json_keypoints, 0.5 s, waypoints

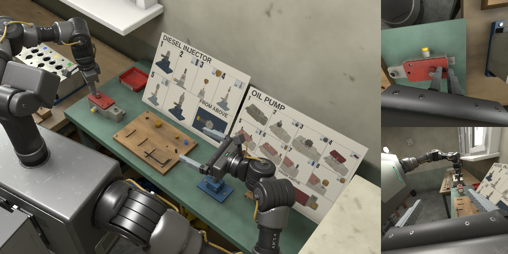R 382 -235 295, 11 99 -7, 99 -11 3, 110. L 595 353 81, 0 0 -100, 53 84 0, 14. Camera -276 -589 1191, 59 33 -74, 48 -88 -1
{"right": {"points": [368.2, -353.7, 303.9, 317.0, -227.6, 293.7, 446.2, -241.9, 297.1]}, "left": {"points": [594.7, 352.7, 201.1, 604.1, 367.6, 81.2, 585.7, 338.5, 81.1]}}

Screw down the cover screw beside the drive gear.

{"right": {"points": [368.6, -353.6, 303.3, 317.4, -227.5, 293.3, 446.6, -241.8, 296.5]}, "left": {"points": [594.8, 352.7, 195.1, 598.9, 369.8, 75.2, 590.9, 336.3, 75.1]}}
